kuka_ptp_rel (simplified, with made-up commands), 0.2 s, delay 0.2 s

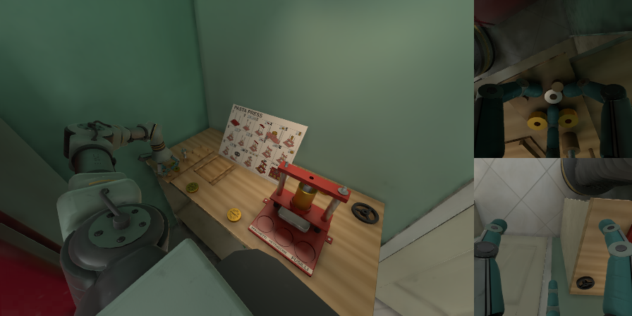R joints 81 59 -67 123 -135 134 126, 399 -288 191, 0 0 -100, 37 93 0, 142, tips 0 -82 147, 71 41 147, -71 41 147. L joints 70 90 -99 61 -96 76 48, 270 742 9, 1 0 -100, -19 98 0, 34, tips 0 25 132, 22 -12 132, -22 -12 132. Torso joints 309. Base. Head 44 39. Camera 86 60 595, 56 53 -64, 69 -72 0

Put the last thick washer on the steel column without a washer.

L: PTP_REL {A1 -0.01, A2 -0.12, A3 0.01, A4 -0.24, A5 0.06, A6 0.05, A7 -0.15}
L: GRIP(23.3)
L: SET_thumb({thumb_x 0.0, thumb_y 6.6, thumb_z -0.8})
L: SET_index({index_x 4.2, index_y -1.9, index_z -1.1})
L: SET_middle({middle_x -4.2, middle_y -2.7, middle_z -1.2})
